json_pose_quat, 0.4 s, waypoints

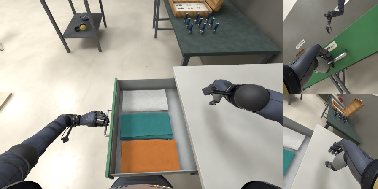R 451 -300 932, 11 -1 -99, 97 -20 11, 34, tips 15 23 124, 21 71 125, 4 72 126, -12 72 121, -28 73 109. L 432 203 693, 6 -76 -65, -5 64 -76, 6, tips 15 -37 124, 20 -58 125, 4 -58 126, -12 -59 122, -28 -55 109. Base. Head 0 54. Camera 123 0 1408, 59 0 -81, 0 -100 0
{"right": {"position": [0.451, -0.300, 0.932], "rotation": [0.039, 0.774, 0.631, 0.037], "gripper": 0.034, "thumb": [0.015, 0.023, 0.124], "index": [0.021, 0.071, 0.125], "middle": [0.004, 0.072, 0.126], "ring": [-0.012, 0.072, 0.121], "little": [-0.028, 0.073, 0.109]}, "left": {"position": [0.432, 0.203, 0.693], "rotation": [0.016, -0.033, 0.907, -0.420], "gripper": 0.006, "thumb": [0.015, -0.037, 0.124], "index": [0.020, -0.058, 0.125], "middle": [0.004, -0.058, 0.126], "ring": [-0.012, -0.059, 0.122], "little": [-0.028, -0.055, 0.109]}, "base": [0.000, 0.000, 0.000], "head": [0.000, 0.944]}

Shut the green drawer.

{"right": {"position": [0.451, -0.300, 0.931], "rotation": [0.038, 0.772, 0.633, 0.035], "gripper": 0.035, "index": [0.021, 0.072, 0.125], "middle": [0.004, 0.071, 0.126], "little": [-0.028, 0.072, 0.109]}, "left": {"position": [0.434, 0.174, 0.694], "rotation": [0.015, -0.034, 0.906, -0.421], "gripper": 0.000, "thumb": [0.018, -0.060, 0.114], "index": [0.020, -0.046, 0.120], "middle": [0.005, -0.050, 0.122], "ring": [-0.012, -0.056, 0.121]}, "head": [0.000, 0.942]}
